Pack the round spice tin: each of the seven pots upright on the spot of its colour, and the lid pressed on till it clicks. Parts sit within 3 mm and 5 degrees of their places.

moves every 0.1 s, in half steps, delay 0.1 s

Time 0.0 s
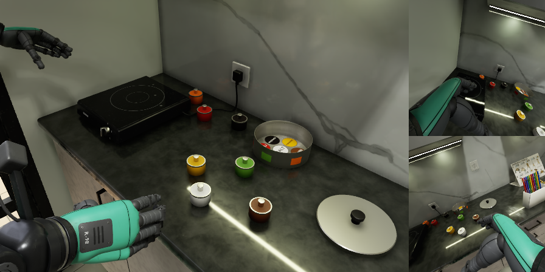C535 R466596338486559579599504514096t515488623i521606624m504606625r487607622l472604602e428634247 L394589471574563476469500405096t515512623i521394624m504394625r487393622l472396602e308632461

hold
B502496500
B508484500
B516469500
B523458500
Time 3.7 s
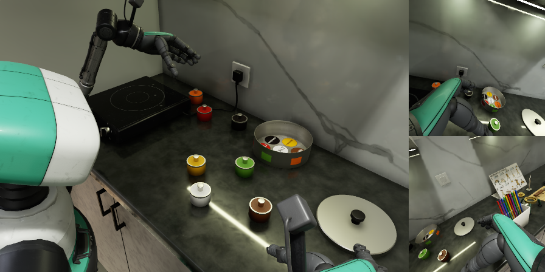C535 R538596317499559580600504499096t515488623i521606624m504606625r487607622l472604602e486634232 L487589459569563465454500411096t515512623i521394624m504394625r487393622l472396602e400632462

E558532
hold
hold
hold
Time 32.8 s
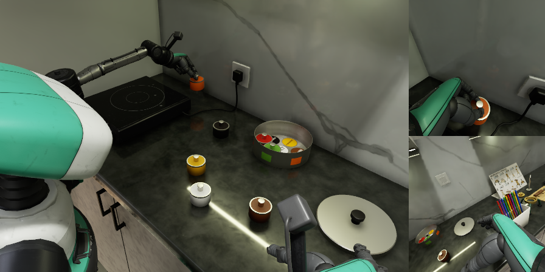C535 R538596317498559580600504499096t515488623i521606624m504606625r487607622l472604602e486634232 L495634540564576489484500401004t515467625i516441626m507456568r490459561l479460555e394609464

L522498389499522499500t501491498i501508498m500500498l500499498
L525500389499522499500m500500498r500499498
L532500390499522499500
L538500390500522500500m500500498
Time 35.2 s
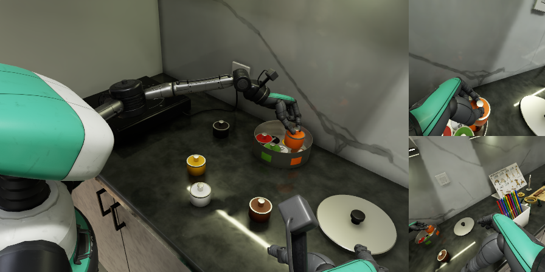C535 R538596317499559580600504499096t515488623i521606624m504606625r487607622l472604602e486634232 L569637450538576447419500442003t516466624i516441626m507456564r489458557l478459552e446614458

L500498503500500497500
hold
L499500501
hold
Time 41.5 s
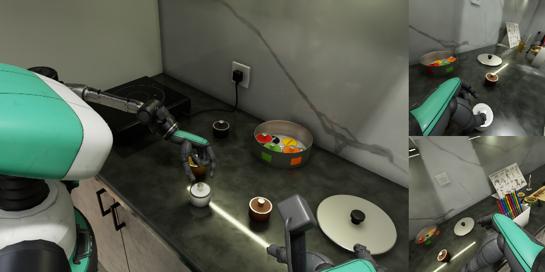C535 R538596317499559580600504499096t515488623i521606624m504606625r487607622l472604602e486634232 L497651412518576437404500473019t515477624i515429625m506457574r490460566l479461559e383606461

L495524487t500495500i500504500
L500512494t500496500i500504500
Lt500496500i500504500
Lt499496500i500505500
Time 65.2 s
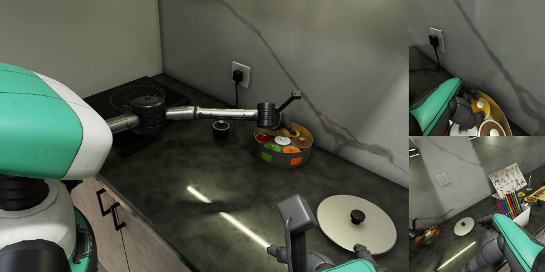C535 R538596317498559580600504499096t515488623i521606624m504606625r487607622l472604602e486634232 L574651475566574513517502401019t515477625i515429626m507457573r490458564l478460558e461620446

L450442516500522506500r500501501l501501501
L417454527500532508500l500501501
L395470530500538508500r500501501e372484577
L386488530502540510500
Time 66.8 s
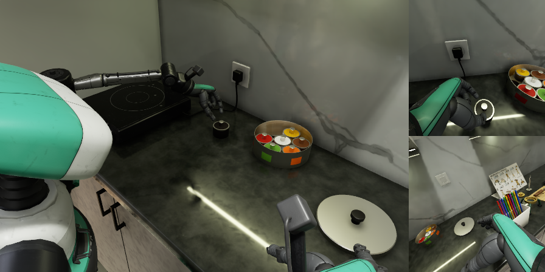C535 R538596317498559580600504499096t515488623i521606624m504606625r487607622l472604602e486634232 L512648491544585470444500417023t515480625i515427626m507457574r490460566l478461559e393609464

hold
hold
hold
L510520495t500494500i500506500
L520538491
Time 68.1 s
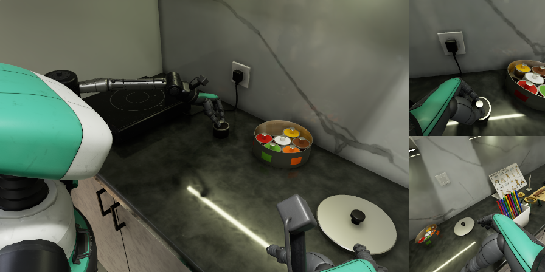C535 R538596317499559580600504499096t515488623i521606624m504606625r487607622l472604602e486634232 L516655489544585470444500417004t516467625i515440627m507457574r490460566l478461559e396610465

Lt500492497i502510497m500499498r500500498l501500499
Li502512497m500500497r500500497l501500497
Lt500493498i501509497m500500497r500500497
L500490500t500495499i501507498m500500497r500500497l500500497
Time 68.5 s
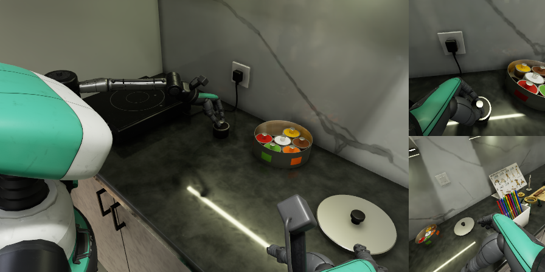C535 R538596317498559580600504499096t515488623i521606624m504606625r487607622l472604602e486634232 L516655489544585470444500417003t516467624i516441626m507457571r490460563l479461557e396611465

L500470500i501506498m500500497l500499498
L513444498500504500500r500499498
L531424493500512500500
L558420488500518500500
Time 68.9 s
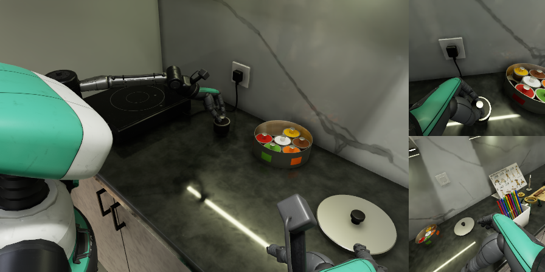C535 R538596317499559580600504499096t515488623i521606624m504606625r487607622l472604602e486634232 L517648489543585470442500418004t515468625i516442626m507457569r490459561l479460555e396610465

L580432485500522500500e588506509
L598454480500522500500t501493498
L605472478500522500500t501492498i501507498m500499499r500499499l500500499
L610490477500520500500t501491498i501508498m500499498
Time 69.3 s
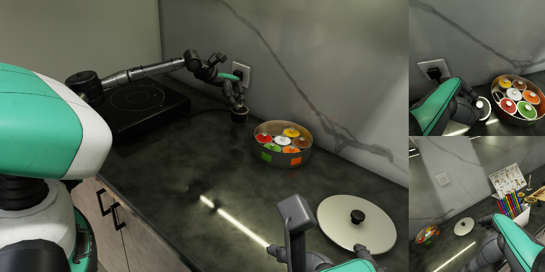C535 R538596317499559580600504499096t515488623i521606624m504606625r487607622l472604602e486633232 L536636485537585462429499429004t515467625i516441626m507456568r490459560l478460555e418612466

L610500477501520499500i501509497m500499498r500499498l500499498
L603506479501518499500m500500498
L587508483501516499500m500500498r500500498
L560508488501510499500
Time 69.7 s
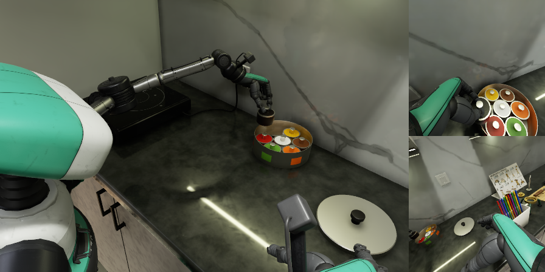C535 R538596317499559580600504499096t515488623i521606624m504606625r487607622l472604602e486633232 L557636480531585457420499440003t515467625i516442626m507455566r490458558l478459553e442613459

L532504495501504499500
hold
L501498501
hold
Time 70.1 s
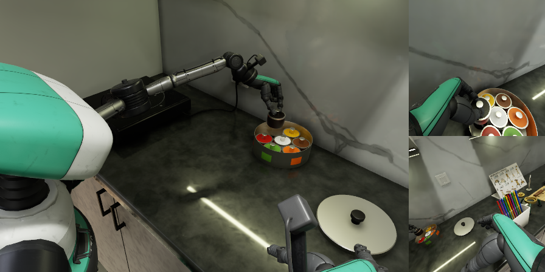C535 R538596317499559580600504499096t515488623i521606624m504606625r487607622l472604602e486633232 L561637479531585457419500442003t515467625i516442626m507455565r490458558l478459553e447613457

hold
hold
hold
hold
L500504503500512500500
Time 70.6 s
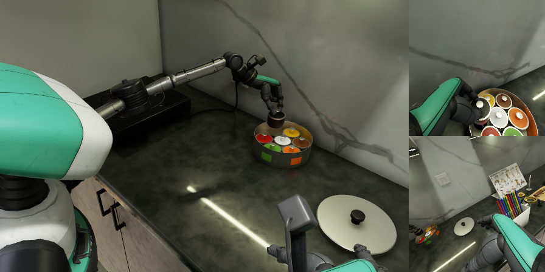C535 R538596317498559580600504499096t515488623i521606624m504606625r487607622l472604602e486634232 L561637479531585457419500441003t515467625i516442626m507455565r490458558l478459553e447613457

L500508506500522500500
L502520504500526500500
L501532501500522500500
L500552500500514500500t502491497i501508498
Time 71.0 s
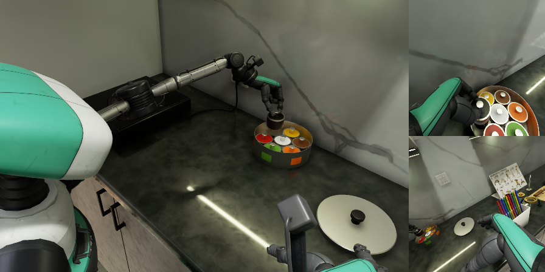C535 R538596317499559580600504499096t515488623i521606624m504606625r487607622l472604602e486633232 L561640480524585453412500453004t515467625i516442626m507455565r490458558l478459553e452613454

L499564501
L499560501
L500546500
L500524500
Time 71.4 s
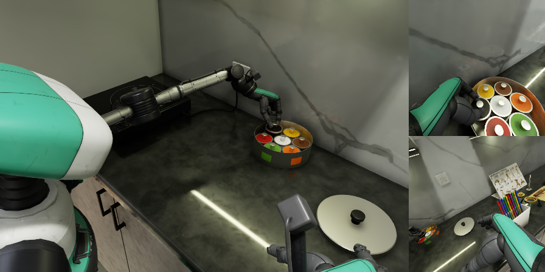C535 R538596317498559580600504499096t515488623i521606624m504606625r487607622l472604602e486633232 L561653480523585452410500457004t516467624i516441626m507455565r490458558l478459553e454618452

L500508500
hold
hold
hold
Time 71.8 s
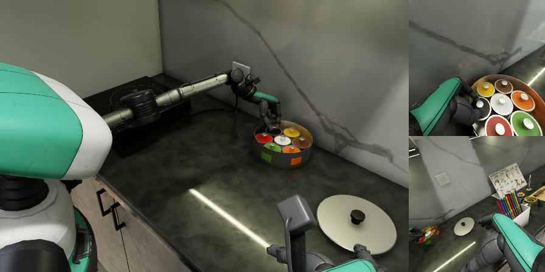C535 R538596317499559580600504499096t515488623i521606624m504606625r487607622l472604602e486633232 L561654480523585452410500457004t516467624i516442626m507455565r490458558l478459553e455618451

Lt501496499i501504499
Lt500499500i500499500
L499498499t500501500
Lt500501500i500498500
Lt500502500
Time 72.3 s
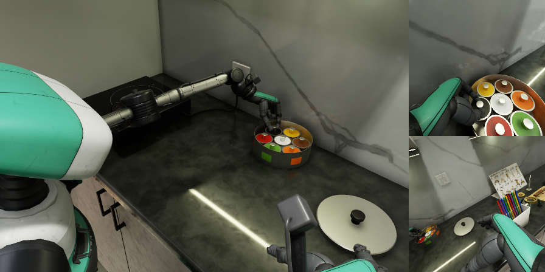C535 R538596317498559580600504499096t515488623i521606624m504606625r487607622l472604602e486634232 L561654480523585452410500457006t516469625i516440626m507455565r490458558l478459553e454618452

Lt500503500i499497500
Lt500507499i499492499m500501503r500500502l500501502
Lt499505499i499493499m500501505l500501504
Lt500502500m499500504r500501506l500500503
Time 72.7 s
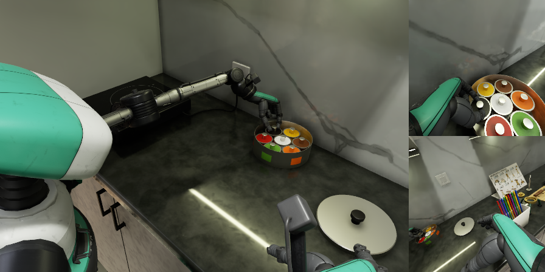C535 R538596317498559580600504499096t515488623i521606624m504606625r487607622l472604602e486634232 L561654480523585452410500457013t516474624i515435626m507456567r490458559l478459554e454618452

Lt500499500i500499500m499499504l500500503
Lm500500502r500501505
L500488500t500506500i500495500m500500502r500500502
L500468500t500512500i500489500m500500502r500500502l501500501e497480503
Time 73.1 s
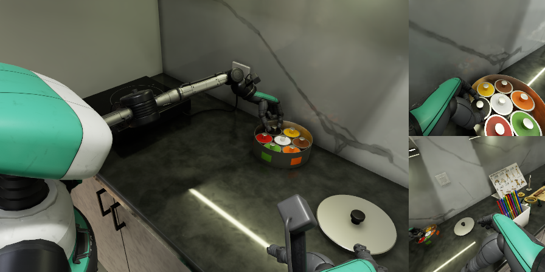C535 R538596317498559580600504499096t515488623i521606624m504606625r487607622l472604602e486634232 L561653480523585452410500457017t515475624i515431626m506456571r490459565l478460557e454618452

L507450484500498500500t500513500i500488500m500500502l501501502
L516444457499494499500m500500502l500500501
L526454426496490496500l500501501
L533472407496488496500
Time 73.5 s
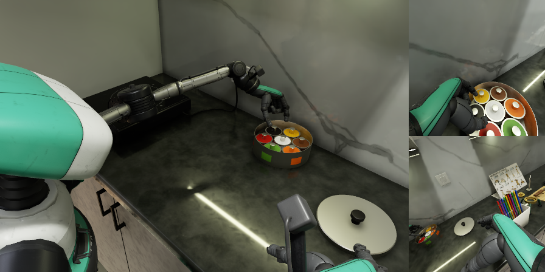C535 R538596317498559580600504499096t515488623i521606624m504606625r487607622l472604602e486634232 L563644474524584452411500454034t515487624i515419626m506456574r490459566l478460559e453615453

L539490397496490496500
L542496394496490496500
L541498393494488497500e513496493
L539496394494488497500e517492488
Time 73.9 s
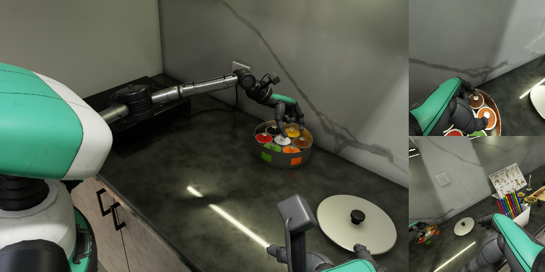C535 R538596317498559580600504499096t515488623i521606624m504606625r487607622l472604602e486634232 L572642451531582452416501446035t515488624i515419626m506456574r490459566l478461559e451616454

L539496394496488496500e525494482
L539500394496488496500e532498478
L541502393493488496500e537500472
L539508394493488496500e540502466
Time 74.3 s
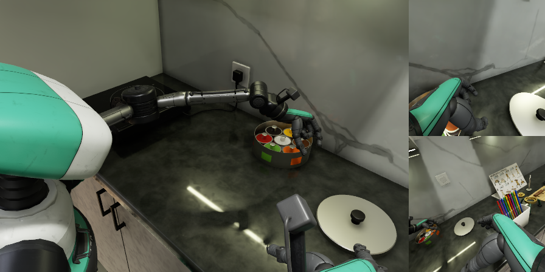C535 R538596317499559580600504499096t515488623i521606624m504606625r487607622l472604602e486633232 L579642432537580453420501440035t515488624i515419626m506456574r490459566l478461559e455615451

L541512395496488496500
L538520396496490496500
L538530398494488497500
L537534400494488497500
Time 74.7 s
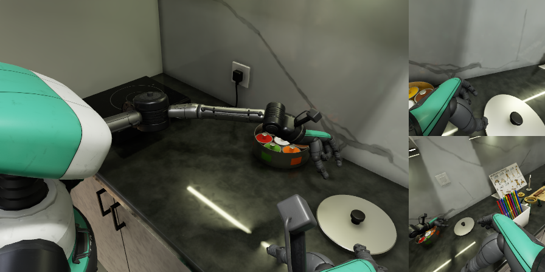C535 R538596317498559580600504499096t515488623i521606624m504606625r487607622l472604602e486633232 L587645411542577452425501434035t515488624i515419626m506456574r490459566l478461559e464616443

L534532408497488497500e542510444
L529530423497490497500e535508448
L521520446e524506460
L510512471499498499500
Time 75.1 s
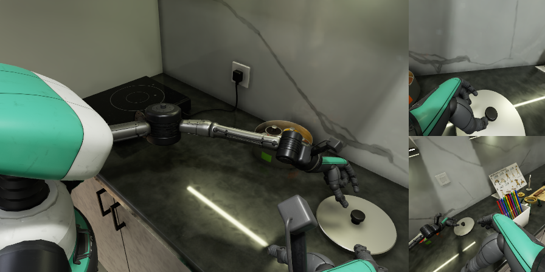C535 R538596316498559580600504499096t515488623i521606624m504606625r487607622l472604602e486634232 L593651393547575454430500429035t515488624i515419626m506456574r490459566l478461559e472619432

L503504491
hold
hold
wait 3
L501526484t500494500i500505500
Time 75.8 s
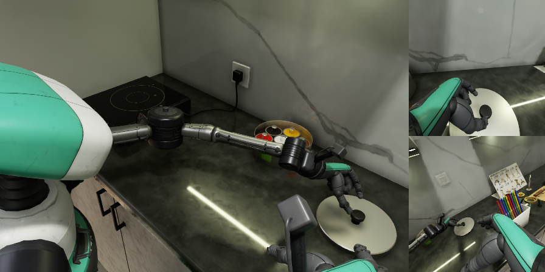C535 R538596317498559580600504499096t515488623i521606624m504606625r487607622l472604602e486634232 L594652391547575453430500429035t515488624i515419626m506456574r490459566l478461559e474619429

L505550472
L508554469t500495500i500505500
L508534483501498499500t500496500i500505500
L504516493i500506500
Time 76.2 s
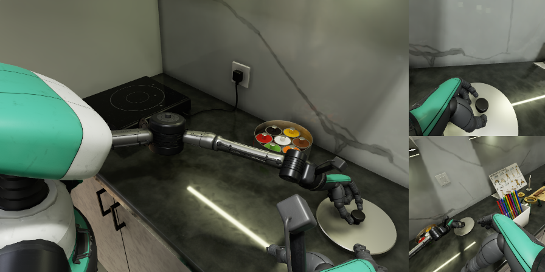C535 R538596317498559580600504499096t515488623i521606624m504606625r487607622l472604602e486634232 L595660386547575453430500429027t516482624i515424626m506456574r490459566l478461559e476624425

Lt500497500i500506500
Lt499497500i500506500
Lt499496500i500506500
Lt499496500i500507500
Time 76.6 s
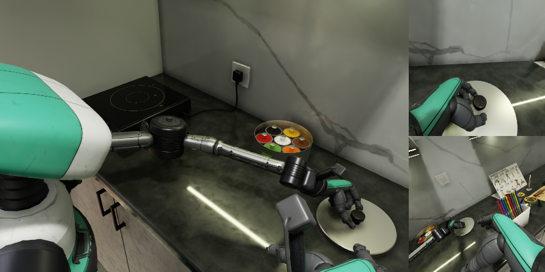C535 R538595317499559580600504499096t515488623i521606624m504606625r487607622l472604602e486634232 L595661386548575454431501428022t516480624i515430626m506456574r490459566l478461559e476624424

Lt499495500i500507500
Lt499495500i500508499
Lt499495500i500505499
Lt499495500i500503499
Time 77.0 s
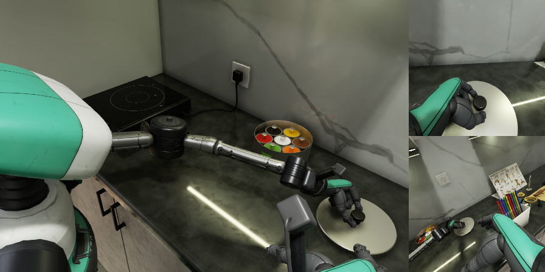C535 R538596317498559580600504499096t515488623i521606624m504606625r487607622l472604602e486634232 L596661386548575454431501428015t516476625i515434626m506456574r490459566l478461559e476624424

Lt499494500
Lt499494499
L500490500499500501500t499497499i500506499
L500470500t499493498i501511497m500500499r500500498l501500499
L495444514497502500500t501490497i502514496m500500497r500500497l501500497e495472520
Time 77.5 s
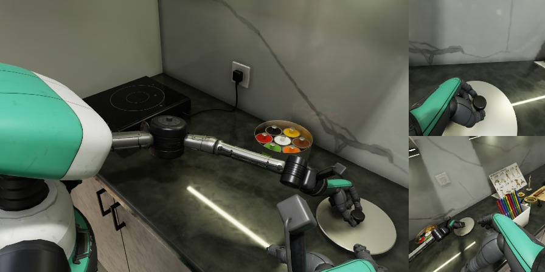C535 R538596317498559580600504499096t515488623i521606624m504606625r487607622l472604602e486634232 L596659386548575454431500428012t515473625i515436626m506456574r490459566l479461559e476623425

L484424537499506499500t502487497e483464542
L472422567500506500500t502488497i502510497m500500497r500500497l501500497e468468560
L464434587500506500500t502488497i502511497m500500497r500500497e461476568
L460452597500506500500m500500497l500500498e451484569
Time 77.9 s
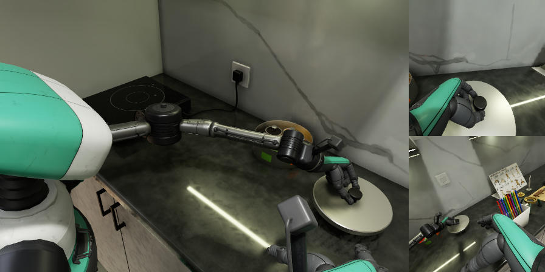C535 R538596317498559580600504499096t515488623i521606624m504606625r487607622l472604602e486634232 L591646397546574452428500430011t515472624i516437625m506456570r490460562l480461555e471617435

L459462602500508500500t502488497m500500497r500500497l500500498e447488565
L456472605500508500500m500500497l500500498e445494561
L457480607500508500500m500500497r499500497l500499498e445498555
L455488609500506500500e446500548
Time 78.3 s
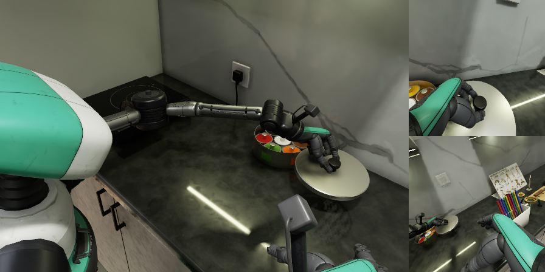C535 R538596317498559580600504499096t515488623i521606624m504606625r487607622l472604602e486634232 L584640416544575450425500434011t515472624i516437625m507456566r491460559l479461553e463616445

L457492607497506500500m500500497r500499498l500499499e446502543
L455498609500506500500e450504535
L455502609500506500500e454506531
L457500607500508500500m500499499r500499499l500499499e458502524
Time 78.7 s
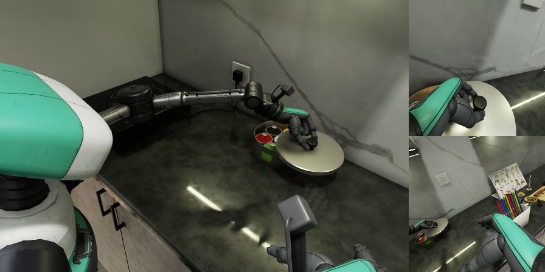C535 R538595317498559580600504499096t515488623i521606624m504606625r487607622l472604602e486633232 L574639440542574448422500437011t515472624i516437625m507456563r490459557l479460552e449616455

L455504609
L459500599500506500500
L464504585500506500500t502488497r499499499
L475502559
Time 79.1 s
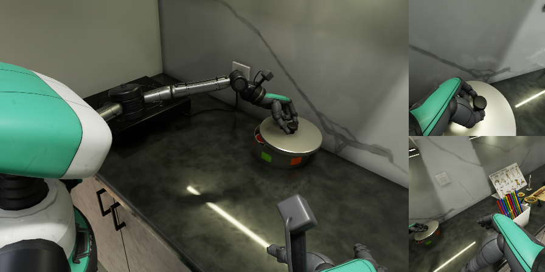C535 R538596317498559580600504499096t515488623i521606624m504606625r487607622l472604602e486633232 L566640460539574445419499441011t515472624i516437625m507455562r490458556l478459551e444617458

L487500532
L495498511
hold
hold
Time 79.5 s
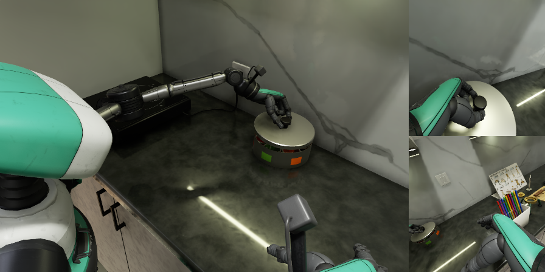C535 R538596317498559580600504499096t515488623i521606624m504606625r487607622l472604602e486633232 L565641465539574445419499441011t516472624i516437625m507455562r490458556l478459551e443618459

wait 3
L500508500494500495500
L500516503488500492500
L500524506490500493500
L500520503
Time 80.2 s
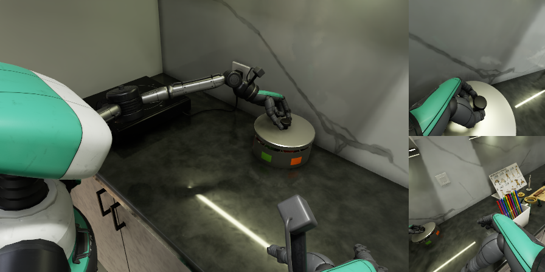C535 R538596317498559580600504499096t515488623i521606624m504606625r487607622l472604602e486633232 L565643465541570442419499442011t516472624i516437625m507455562r490458556l478459551e442620458

L499520499
L500516497
L499518499
L500520500
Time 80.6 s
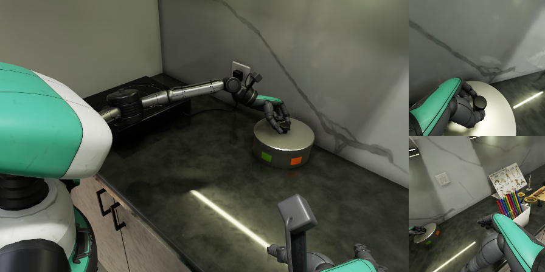C535 R538596317498559580600504499096t515488623i521606624m504606625r487607622l472604602e486633232 L565647465542569441419499442011t516472624i516437625m507455562r490458556l478459551e442622458

hold
hold
L500504500
hold
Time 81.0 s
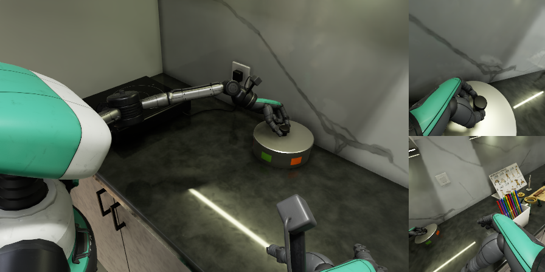C535 R538596317499559580600504499096t515488623i521606624m504606625r487607622l472604602e486633232 L565649465542569441419500442011t516472624i516437625m507455562r490458556l478459551e442623458

hold
L500514500
L500522500t502488497i501511497r500499500
L500530500
L500536500
L500538500
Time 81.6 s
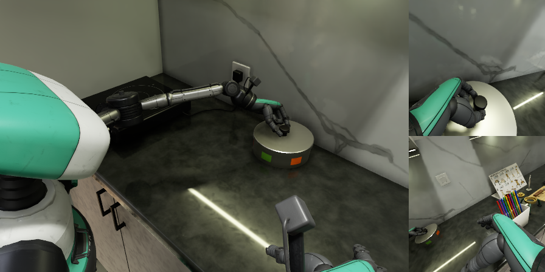C535 R537595316499559581600504499096t515488623i521606624m504606625r487607622l472604602e486633232 L565649465543568441419501442011t517472624i516437625m507455562r490457556l478459551e442623458

Lt498488497i501512497
hold
L501536499
hold
L501542499
L501550499
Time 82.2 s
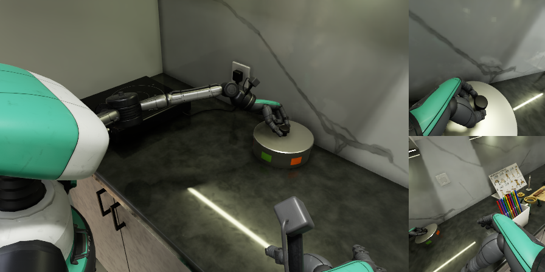C535 R537595316499559581600504499096t515488623i521606624m504606625r487607622l472604602e486634232 L565649465544568441419502441011t519472624i517438625m507455562r490457556l478459551e442624458

L501558499
L503566497
L503568497e501510499
hold
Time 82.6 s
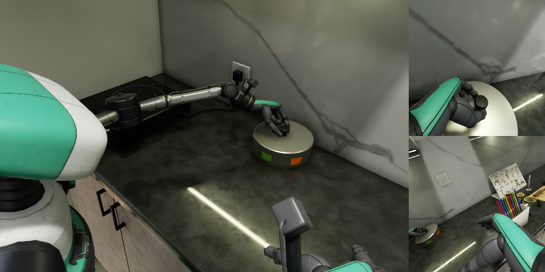C535 R537595316499559581600504499096t515488623i521606624m504606625r487607622l472604602e486633232 L565649465545567441419503441010t520472624i518438625m507455562r490457556l478459551e442625458

hold
hold
hold
L504542496t498494499i500506499
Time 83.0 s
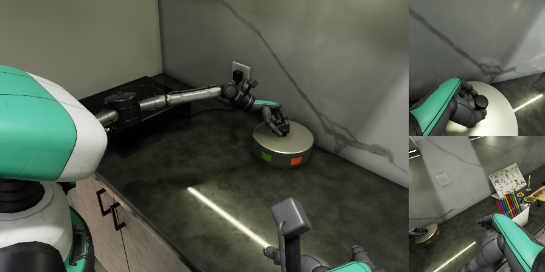C535 R537595316499559581600504499096t515488623i521606624m504606625r487607622l472604602e486634232 L565649465545567441419503441010t520472624i518438625m507455562r490457556l478459551e442624458

L504520496t500501500i500501500
L504506496i500499500
L503496494t500502500i500497500
L500494494t500501500
